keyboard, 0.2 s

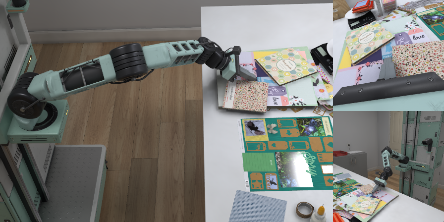R 247 1187 1318, 82 57 -4, -5 0 -100, 0. Camera 1220, -4 71 70, 100 6 0

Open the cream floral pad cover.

> a4 s14
